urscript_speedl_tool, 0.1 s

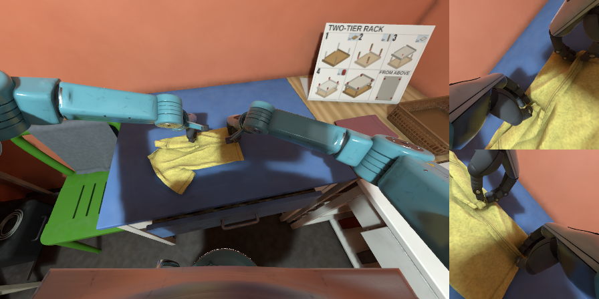R 37 489 395, 0 100 0, -36 0 93, 9, tips 16 38 121, 21 59 123, 4 65 124. L -119 476 383, 0 99 -11, -2 -11 -99, 7, tips 16 -39 121, 21 -59 123, 4 -63 123. Base. Head 0 55. Camera 1288, 0 82 57, 100 0 0

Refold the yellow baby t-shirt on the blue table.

speedl(in_tool([0.000, 0.000, 0.000, 0.00, 0.00, 0.00]), a=5) # right
rq_move(255) # right
set_thumb([0.000, 0.000, 0.000]) # right
set_index([0.000, 0.000, 0.000]) # right
set_middle([0.000, -0.018, 0.001]) # right
speedl(in_tool([0.002, 0.007, 0.003, -0.05, 0.00, 0.01]), a=5) # left
rq_move(255) # left
set_thumb([-0.005, -0.016, -0.003]) # left
set_index([0.007, 0.018, -0.005]) # left
set_middle([0.000, 0.013, 0.000]) # left
set_base([0.000, 0.000, 0.00])
set_head([0.00, 0.00])
